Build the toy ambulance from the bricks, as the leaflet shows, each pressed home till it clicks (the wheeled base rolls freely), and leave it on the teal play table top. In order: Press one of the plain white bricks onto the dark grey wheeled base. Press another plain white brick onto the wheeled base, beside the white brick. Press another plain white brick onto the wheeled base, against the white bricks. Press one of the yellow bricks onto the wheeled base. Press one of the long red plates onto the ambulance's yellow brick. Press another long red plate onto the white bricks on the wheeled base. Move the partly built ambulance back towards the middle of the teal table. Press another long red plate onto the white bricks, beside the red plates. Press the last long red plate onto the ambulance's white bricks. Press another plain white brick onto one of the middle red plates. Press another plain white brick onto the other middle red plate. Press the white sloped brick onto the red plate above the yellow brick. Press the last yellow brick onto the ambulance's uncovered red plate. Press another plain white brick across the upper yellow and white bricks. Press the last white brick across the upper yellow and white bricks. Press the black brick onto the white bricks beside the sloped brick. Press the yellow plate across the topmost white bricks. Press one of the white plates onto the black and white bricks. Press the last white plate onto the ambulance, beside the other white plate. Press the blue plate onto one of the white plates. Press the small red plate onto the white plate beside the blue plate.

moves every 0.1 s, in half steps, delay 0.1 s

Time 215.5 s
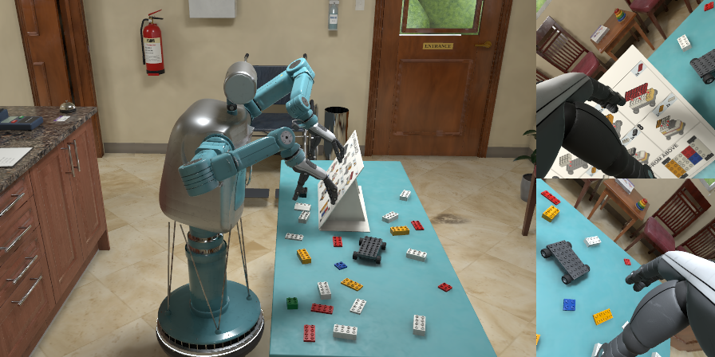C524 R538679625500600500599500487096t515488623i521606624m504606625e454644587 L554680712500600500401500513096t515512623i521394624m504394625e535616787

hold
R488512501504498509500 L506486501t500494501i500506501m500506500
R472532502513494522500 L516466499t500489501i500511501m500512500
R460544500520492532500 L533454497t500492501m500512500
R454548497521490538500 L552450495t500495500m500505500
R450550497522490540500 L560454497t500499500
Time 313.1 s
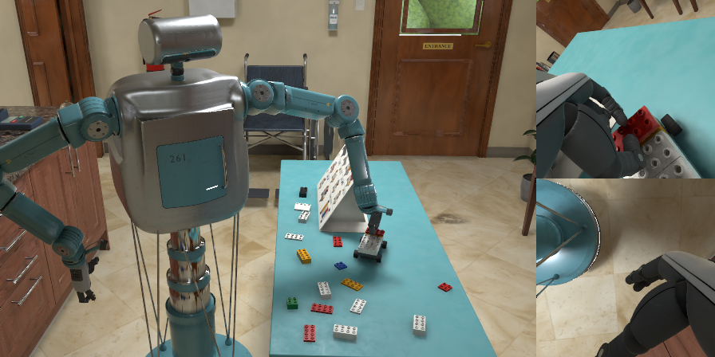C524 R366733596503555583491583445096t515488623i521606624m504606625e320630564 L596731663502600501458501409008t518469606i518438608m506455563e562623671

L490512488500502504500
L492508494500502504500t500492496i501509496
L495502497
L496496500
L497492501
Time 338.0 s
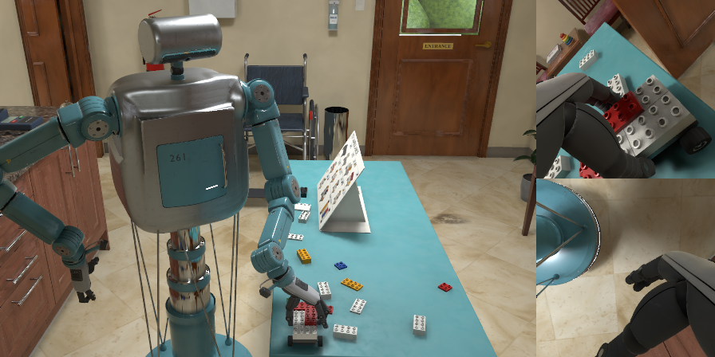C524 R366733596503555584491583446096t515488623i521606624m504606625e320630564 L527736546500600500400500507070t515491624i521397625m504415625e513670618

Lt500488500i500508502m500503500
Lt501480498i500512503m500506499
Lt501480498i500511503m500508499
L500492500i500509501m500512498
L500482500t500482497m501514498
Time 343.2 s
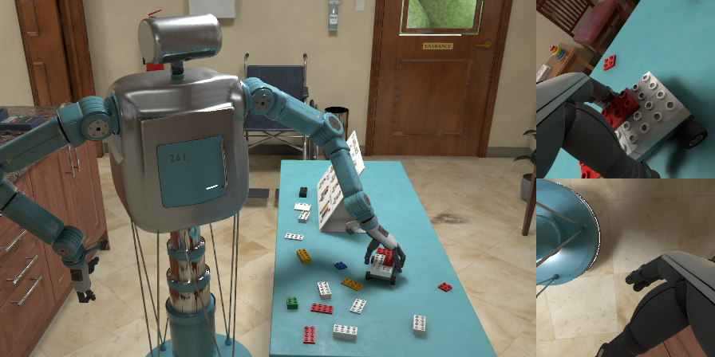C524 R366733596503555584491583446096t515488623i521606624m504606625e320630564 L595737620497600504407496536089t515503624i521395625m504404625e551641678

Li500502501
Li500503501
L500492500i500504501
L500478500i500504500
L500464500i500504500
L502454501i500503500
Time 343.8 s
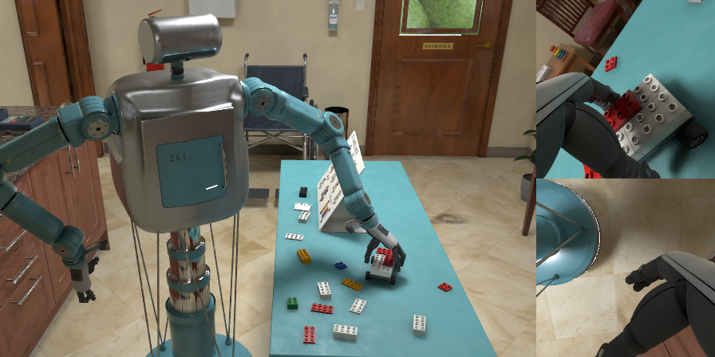C524 R366733596503555584491583446096t515488623i521606624m504606625e320630564 L595735620497600504407496536086t515503624i521401626m504404625e551639679

L500456500
L500460500
L500470500
hold
hold
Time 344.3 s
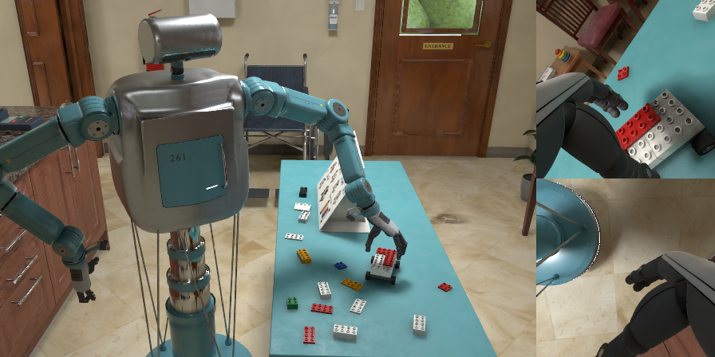C524 R366733596503555584491583446096t515488623i521606624m504606625e320630564 L595724620498600504407496536085t515503624i521403626m504404625e555629681

hold
L500500500m500501500
Lt500502500i499497500m500514498
Lt500505499i497494499m501540482
Lt500507499i495493498m501545463
Lt500507499i496494498m502533454
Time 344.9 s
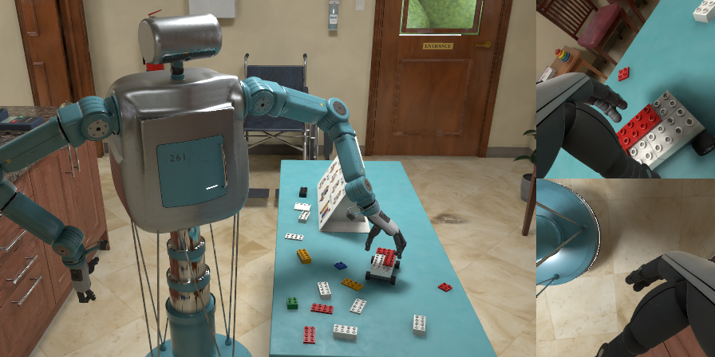C524 R366733596503555584491583446096t515488623i521606624m504606625e320630564 L595724620497600504407496536075t515506624i519399625m505434614e555629681

Lm501513469
Li499499500
Lm500501496
hold
L490494488t500495502i499511502
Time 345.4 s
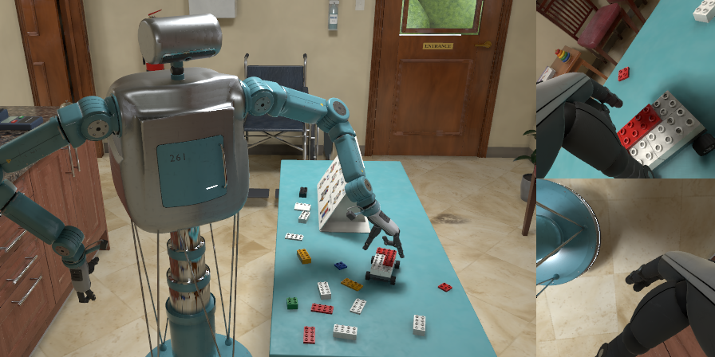C524 R366733596503555584491583446096t515488623i521606624m504606625e320630564 L595724620497600504407496536072t515512623i516394624m506456575e555629681

L473486469500498500500t500489502
L454488445500496500500t500487501i500511501
L435500425498492499500t500489500i500511493e483562476
L422512411498492499500i500510490
L418516405498490499500t500497497i501510484
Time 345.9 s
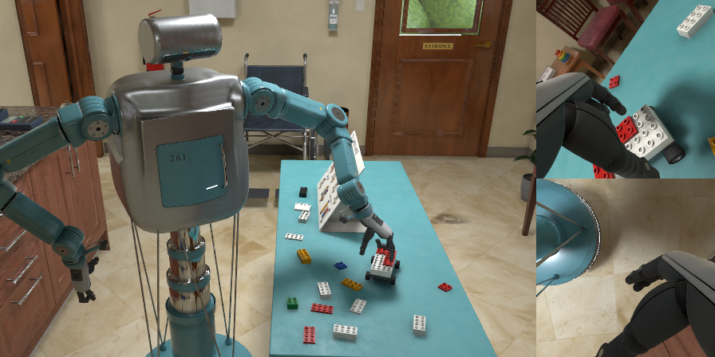C524 R366734596503555583491583445096t515488623i521606624m504606625e320630564 L584723607498600503405497533047t515497625i515414622m506457574e552640676

L416518404498490499500t500494492i501510488
L416518404499490497500t501488483i502510493
L418518405499488497500i501510498e451576415
L418518405498488499500t501490490i501506500e450564408
L418518405498490499500t501491497i501504500e445554405
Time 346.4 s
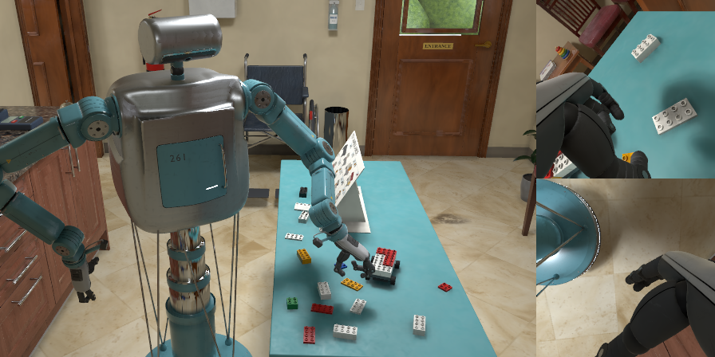C524 R366733596503555583491583445096t515488623i521606624m504606625e320630564 L564727584499600502403498524027t516485610i517429608m506457574e542659661

L416518404498490499500t500495499i500503499e438546401
L417518407499490497500t500495498i501509496m500500498e435536398
L417518407499490497500t500499500i499500500m501500500e435524398
L425518413500492500500t501498500i500498501m500500501
L434520422500494500500t500494499i500503500m500500499
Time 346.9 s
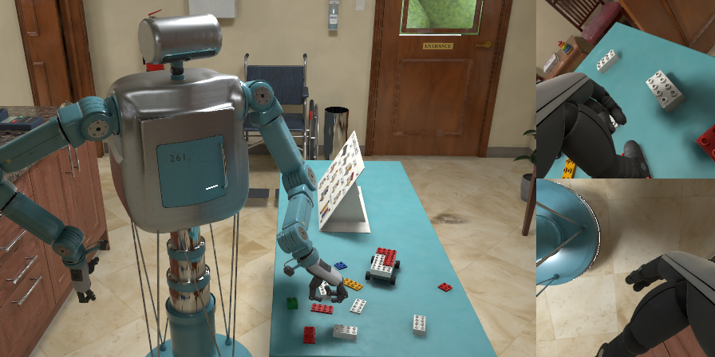C524 R366734596503555583491583445096t515488623i521606624m504606625e320630564 L542732559500600501401500514014t517476606i518436606m506457573e525670634

L450528443498496499500t500498500i500498501m500500501
L470534467498498499500m500500501
L487530487
L496516496
L500504500
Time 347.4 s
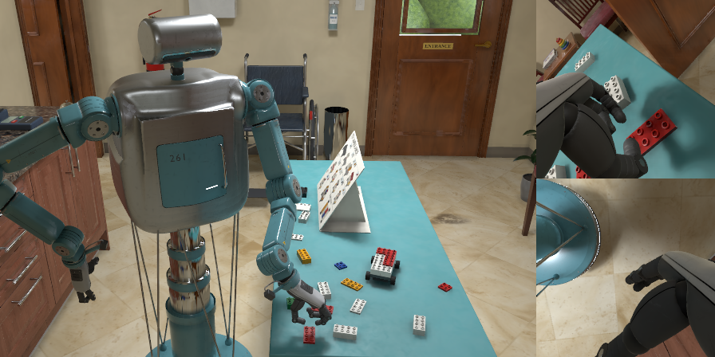C524 R366733596503555583491583445096t515488623i521606624m504606625e320630564 L530739546500600501401500511014t517473606i517432608m506457574e514670619

hold
hold
L500502496500498500500
L501504489500496500500
L499506488500496500500
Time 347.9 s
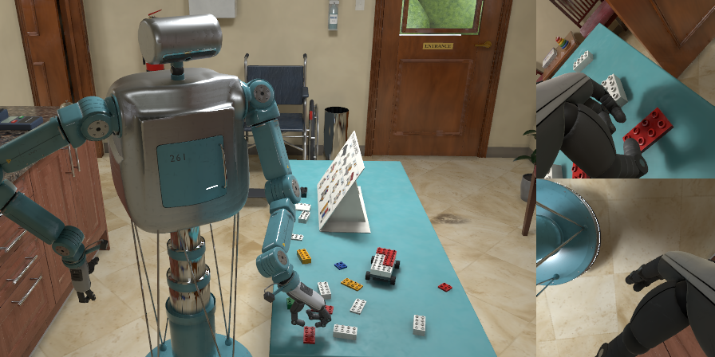C524 R366733596503555583491583445096t515488623i521606624m504606625e320630564 L530740545500600501400500510014t517473606i517432608m506457574e513670617

L499512493500496500500
L501520498
L500524500t500497500i500503500
L500518500t500495500i500505500
L501510498t501496500i501505500
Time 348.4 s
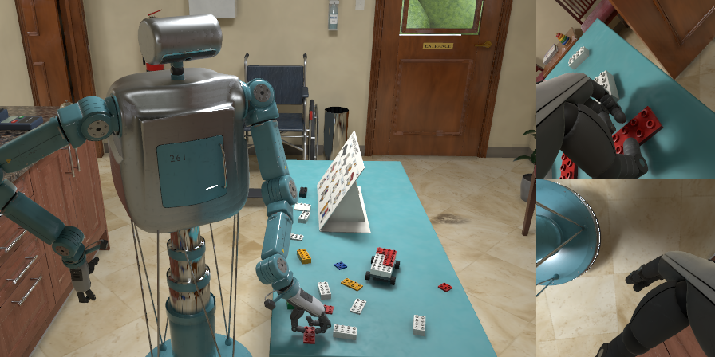C524 R366733596503555584491583445096t515488623i521606624m504606625e320630564 L530744544500600501400500508010t517471606i517435608m506457574e510669614

L501504498t501499500i501505500
Lt500500499i500502499m500500499
L499504502t500497498i500504498m500500497
Lt501493497i501506497
L499498502i501506497m500500497
L499472502t501492497i502508497m500500497
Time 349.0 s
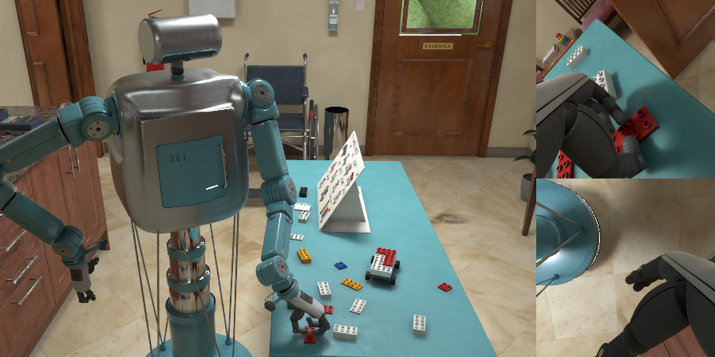C524 R366734596503555584491583446096t515488623i521606624m504606625e320630564 L530745544500600501400500508008t518470606i518438607m506457572e510669614

L502442501t500493497i501507497m500500497
L510416512500502500500t500494498i501507498m500500497e540504536
L520402526500504500500t500493497i501507497m500500497e551502546
L538412548500506500500i501508496m500500497e560500564
L555434568502508501500t501492496i502509496m500500497
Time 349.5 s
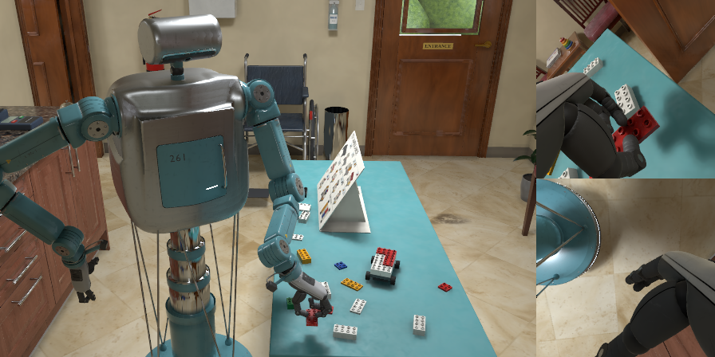C524 R366733596503555584491583446096t515488623i521606624m504606625e320630564 L533726548500600500400500510007t518469607i518438608m506457567e521670625

L567462585502508501500t501491496m500500497
L574482593502508501500m500499498
L576496594500510500500
L576500594500510500500e558462603
L575500596500510500500
